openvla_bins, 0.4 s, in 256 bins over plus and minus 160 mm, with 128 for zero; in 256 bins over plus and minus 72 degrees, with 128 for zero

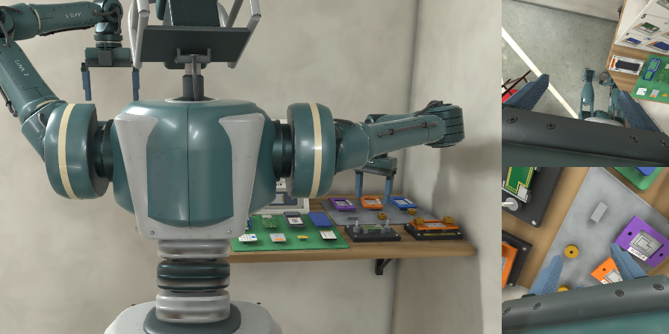R 351 86 1338, -1 97 23, -76 -16 63, 76. L -357 -183 1196, -1 97 24, 100 0 4, 110. Base. Camera 1312, 1 -97 -23

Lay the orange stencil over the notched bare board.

143 113 188 128 84 117 176 128 128 128 128 128 128 255 128 128 128
